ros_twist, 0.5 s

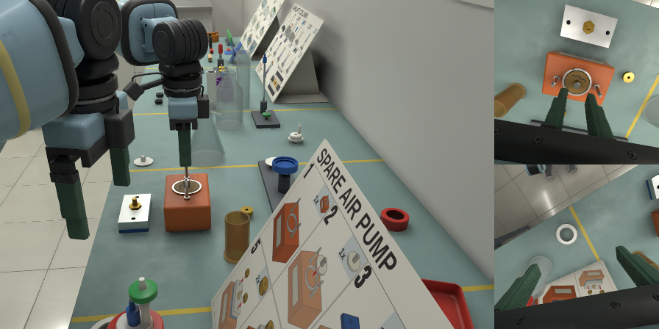R 456 63 207, 0 0 -100, 0 100 0, 110. L 475 356 130, 0 -1 -100, -27 96 0, 26. Base. Camera 695 -375 494, -13 88 -45, 99 15 2

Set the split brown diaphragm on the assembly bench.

right_twist: {linear: {x: 0.000, y: 0.000, z: 0.000}, angular: {x: 0.00, y: 0.00, z: 0.00}}
right_gripper: {position: 0.110}
left_twist: {linear: {x: 0.001, y: 0.002, z: -0.068}, angular: {x: 0.00, y: 0.00, z: 0.00}}
left_gripper: {position: 0.026}
cmd_vel: {linear: {x: 0.000, y: 0.000}, angular: {z: 0.000}}
